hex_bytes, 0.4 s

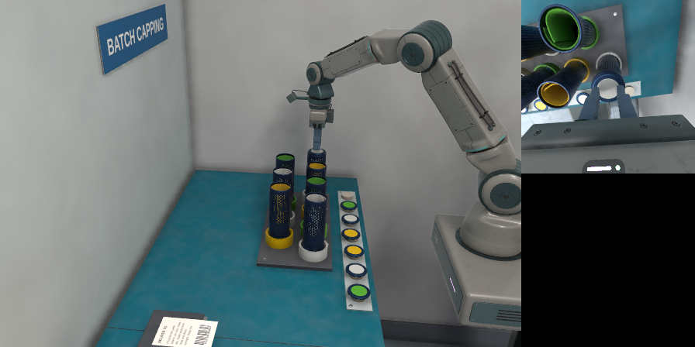R 179 542 1352, 0 100 -1, 20 1 98, 26. Base. Camera 756, 0 43 90, 100 0 0

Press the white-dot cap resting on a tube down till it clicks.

8038028C5800800800C37800800800
